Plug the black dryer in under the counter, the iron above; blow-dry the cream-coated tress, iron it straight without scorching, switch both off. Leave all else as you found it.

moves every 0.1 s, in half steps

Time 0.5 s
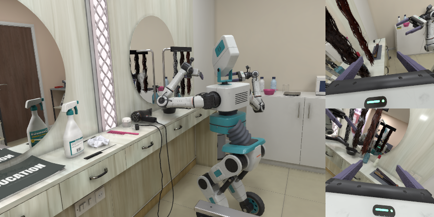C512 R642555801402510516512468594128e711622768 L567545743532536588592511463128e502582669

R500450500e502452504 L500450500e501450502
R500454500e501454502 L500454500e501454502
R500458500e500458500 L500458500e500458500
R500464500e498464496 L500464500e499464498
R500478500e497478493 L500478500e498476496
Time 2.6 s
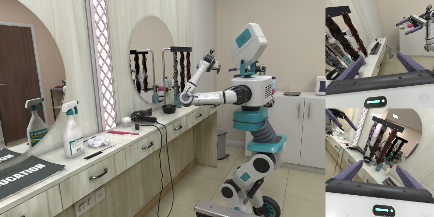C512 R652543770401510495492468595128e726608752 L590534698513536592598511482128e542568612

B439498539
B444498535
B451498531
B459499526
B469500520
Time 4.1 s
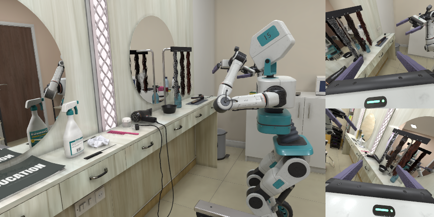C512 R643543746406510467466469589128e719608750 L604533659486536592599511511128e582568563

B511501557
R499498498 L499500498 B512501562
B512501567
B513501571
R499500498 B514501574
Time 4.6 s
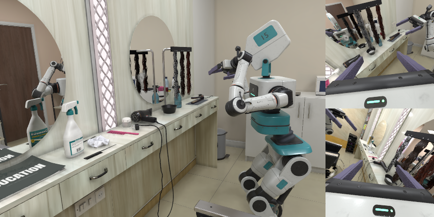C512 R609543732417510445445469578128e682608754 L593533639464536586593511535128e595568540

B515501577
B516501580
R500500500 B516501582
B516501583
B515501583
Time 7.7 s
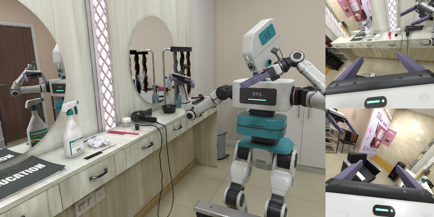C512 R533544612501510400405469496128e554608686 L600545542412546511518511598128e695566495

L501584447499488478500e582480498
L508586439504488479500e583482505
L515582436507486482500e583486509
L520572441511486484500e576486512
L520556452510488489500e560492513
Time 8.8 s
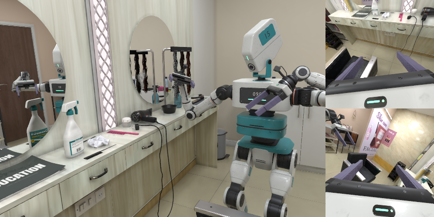C512 R533543612501510400405469496128e554608686 L605570523421561503504500600128e723561498

R476518506502514495500
R450538511503530488500
R442546513502534486500
R442546513505534487500
R443546514505534487500
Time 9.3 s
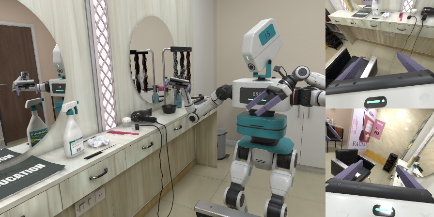C512 R521553615479513403404477518128e560614686 L605570523421561503504500600128e723561498

R443546514505536487500
R443546514504536485500
R446546515504534485500
R444546516505534487500
R444546516505534487493
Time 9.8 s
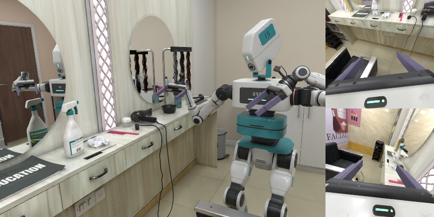C512 R505565619451522416413488548128e567619688 L605570523421561503504500600128e723561498

R446546517503534488500
R447548519503536488488
R446546517504536485500
R446546517504534485483
R447548519505534487500
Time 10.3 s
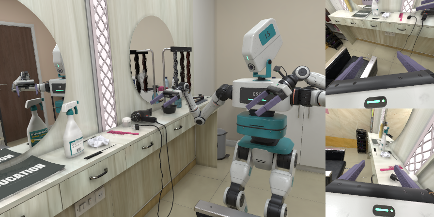C512 R490578623430533437432496573111e570619689 L605570523421561503504500600128e723561498

R448548521505534487493
R450546520505536487500
R450546520505536487491
R450546520503534488500
R450546520502534486490
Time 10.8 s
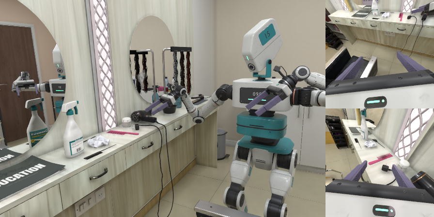C512 R476591629418545464459500591095e566617689 L605570523421561503504500600128e723561498

R452546521504534485500
R456544520505532487500
R473526512503520492500
R492508506
L500500500
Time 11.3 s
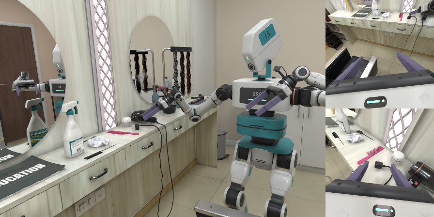C512 R467600632417553483480500598085e560613688 L605570523421561503504500600128e723561498

R502500499500500500500
hold
hold
R484526494500498500488
R469550490500498500482
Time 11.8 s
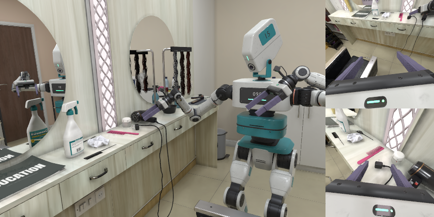C512 R466602632417553483480500598085e560613688 L605570523421561503504500600128e723561498

R465556491500498500500
R470546491501498502481
R474534492501498502500
R478524495
R488512499
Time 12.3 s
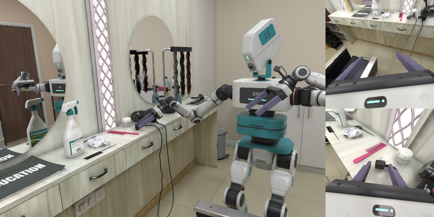C512 R458613630417553482478499598066e561615686 L605570523421561503504500600128e723561498

R497504499
hold
R500500500500500500460
R500500500500500500460
R500500500500500500460
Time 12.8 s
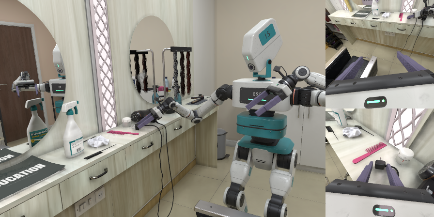C512 R458614630417553482478499598041e561616686 L605570523421561503504500600128e723561498

R500500500500500500460
R500500500500500500490
R500500500500500500490
R500500500500500500490
R500492500
R500480500
R500456500
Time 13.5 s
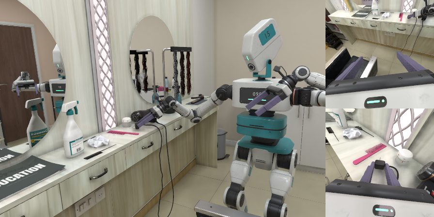C512 R458611630417553482478499598039e560615686 L605570523421561503504500600128e723561498

R500442500
R500458500
R500484500
hold
hold
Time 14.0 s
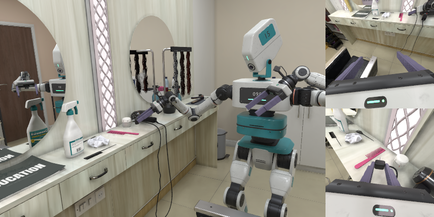C512 R458604630417553482478499598039e556611686 L605570523421561503504500600128e723561498

hold
hold
hold
hold
hold
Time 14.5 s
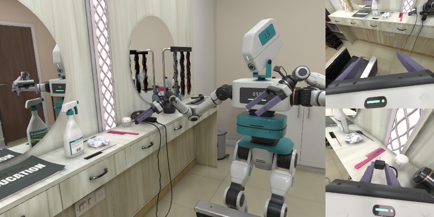C512 R458604630417553482478499598039e557611686 L605570523421561503504500600128e723561498

hold
hold
hold
hold
R530500474488490497500
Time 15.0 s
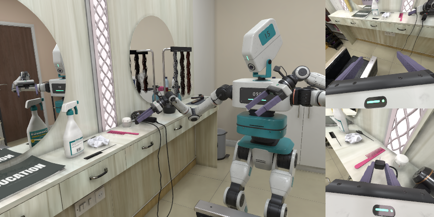C512 R458604629417553481478501597039e557611686 L605570523421561503504500600128e723561498

R557500446476478495500e532528499
R568498437472474495500e539534498
R571498438471476493500e539536494
R571500438471476493500e540536491
R570498436472474495500
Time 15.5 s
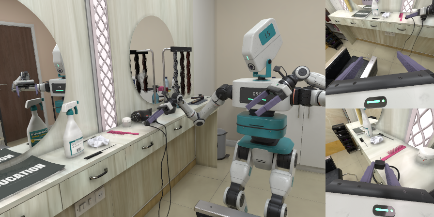C512 R478603612428547449457527586039e566620684 L605570523421561503504500600128e723561498

R571498438472474495500
R569498439472476495500
R569508439469478494500
R567520439467480495500
R558544444466488498500
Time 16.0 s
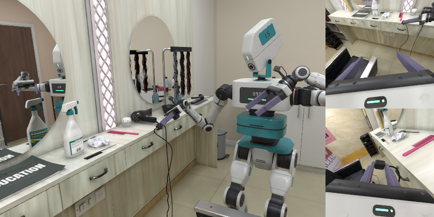C512 R496606596443532424443552564039e581631680 L605570523421561503504500600128e723561498

R549566448465496500500
R542580453465502500500
R537578460467504499500
R523550477480502500500
hold
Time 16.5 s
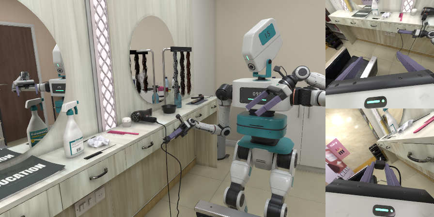C512 R506623586442511420444566550039e610638671 L605570523421561503504500600128e723561498

R500502500
hold
hold
R500498500499500498500 B501500500
B507500502
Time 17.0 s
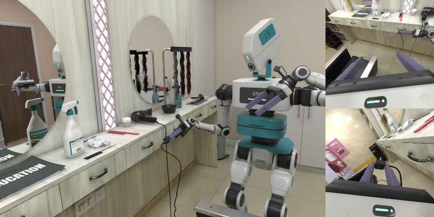C512 R505623586442512419445567550039e609638671 L605570523421561503504500600128e723561498

B519500504
B532500507
B543500510
B551501512
B558501513
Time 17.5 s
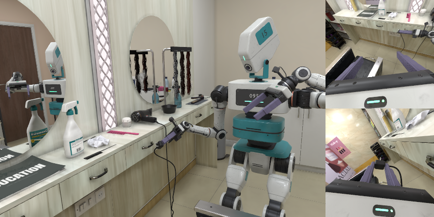C512 R494623563445512417443567548039e597638654 L596570504421561500500500600128e715561485

B562501514
B563501514
R500500500 B561501514
B557500514
B551500512
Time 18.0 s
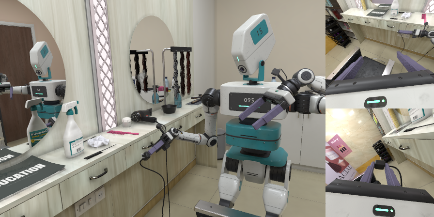C512 R478623527449512415441567545039e575638624 L583570473421561496495500600128e703561461

B543500510
B532501507
B520501505
hold
hold
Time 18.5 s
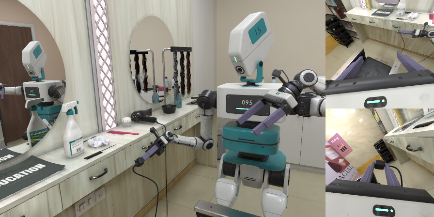C512 R472623514451512414440567544039e566638609 L578570462421561495493500600128e698561450

hold
hold
hold
hold
hold
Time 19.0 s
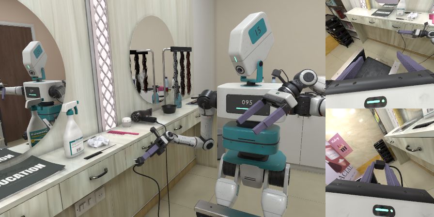C512 R472623514451512414440567543039e567638610 L578570462421561495493500600128e698561450

hold
hold
hold
hold
hold
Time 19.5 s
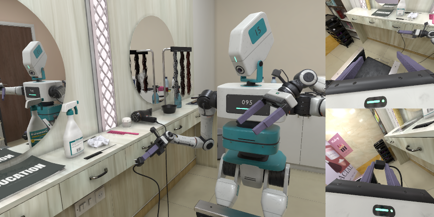C512 R472623514451512414440567543039e567638609 L578570462421561495493500600128e698561450

R500500500 L500502500
R500506500e500506500 L500506500e500506500
R500516500e500516500 L500516500e500516500
R500526500e500526500 L500524500e500526500
R500532500e500536500 L500534500e500534500
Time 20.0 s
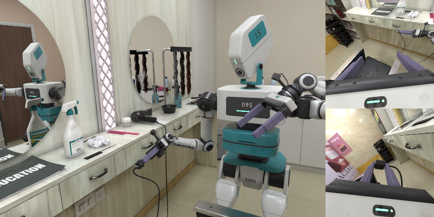C512 R472627514451512414440567543039e567641609 L578573462421561495493500600128e698564450

R500540500e500540500 L500542500e500542500
R500548500e503540501 L500548500e503546501
R500550500e503538503 L500550500e503544501
R500544500e501538502 L500544500e503540501
R500540500e500540500 L500540500e500540500
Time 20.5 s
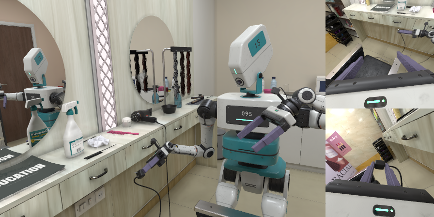C512 R472640514451512414440567543039e567652610 L578587462421561495493500600128e698575450

R500540500e500540500 L500540500e500540500
R500538500e500540500 L500538500e500538500
R500540500e500540500 L500538500e500540500
R500538500e500540500 L500538500e500540500
R500538500e500540500 L500538500e497538499
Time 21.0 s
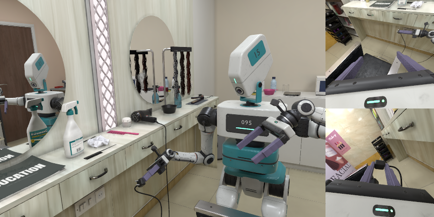C512 R472650514451512414440567543039e567663610 L578597462421561494493500600128e698586450

R500540500e500540500 L500540500e500540500
R500540500e500540500 L500538500e500540500
R500536500e500540500 L500538500e500538500
R500538500e500540500 L500538500e500540500
R500542500e500540500 L500542500e500542500
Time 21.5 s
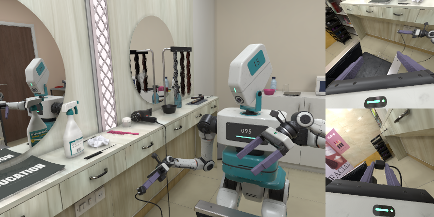C512 R472662514451512414440567543039e567674610 L578609462421561495493500600128e698597450

R500540500e500540500 L500540500e500540500
R500538500e500540500 L500538500e500538500
R500536500e500540500 L500538500e500538500
R500538500e500540500 L500540500e500540500
R500540500e500540500 L500540500e500540500
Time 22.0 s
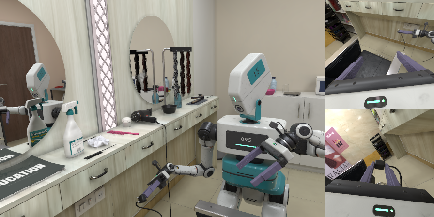C512 R472673514451512414440567543039e567685610 L578620462421561495493500600128e698608450

R500540500e500540500 L500540500e500540500
R500540500e500540500 L500540500e500540500
R500538500e500540500 L500538500e500540500
R500532500e497540499 L500532500e497536499
R500524500e497538497 L500524500e495532498
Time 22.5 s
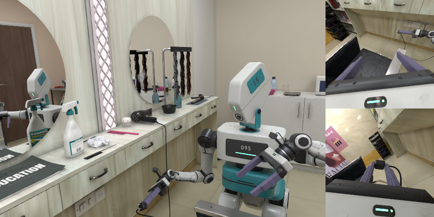C512 R472683514451512414440567543039e567696610 L578630462421561495493500600128e698619450

R500514500e497524499 L500514500
hold
hold
hold
hold
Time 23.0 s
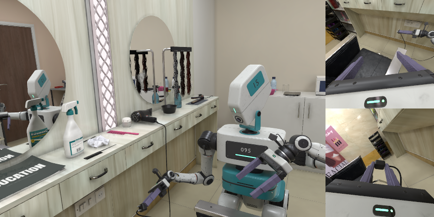C512 R472684514451512414440567543039e566699609 L578631462421561495493500600128e698622450

hold
hold
hold
Re493496514
Re478484545
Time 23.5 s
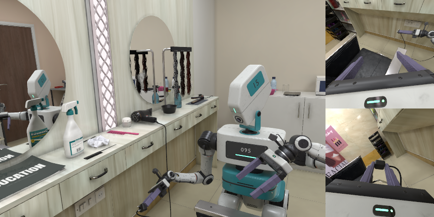C512 R472684514451512414440567544039e566698611 L578631462421561495493500600128e698622450

Re465472564
Re459464566
Re458462563
Re458462554
Re461464546
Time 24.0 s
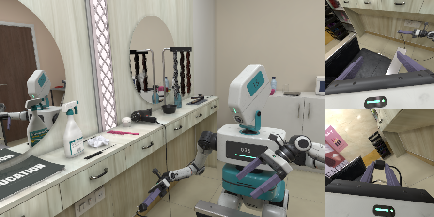C512 R472684514451512414440567544039e555689627 L578631462421561495493500600128e698622450

R481510517495508498500e479474531
R450526544488520492500
R429534562483526490500
R425538568483528490500
R423540569484530489500
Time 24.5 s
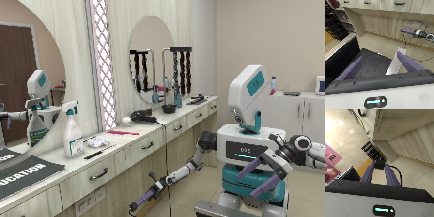C512 R457692527436506424454576545039e553685632 L578631462421561495493500600128e698622450

R423540569484532488500
R425538568482532488500
R428538569482530488500
R431538570483530490500
R436538572483530490500
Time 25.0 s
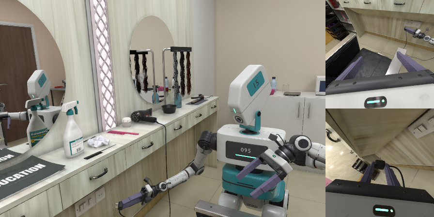C512 R437702546417502444475588541039e554689627 L578631462421561495493500600128e698622450

R443538574480530489500e505522467
R450536575479528492500e505520467
R457534576479528492500e505516472
R465532575479528492500
R471530577478528495500
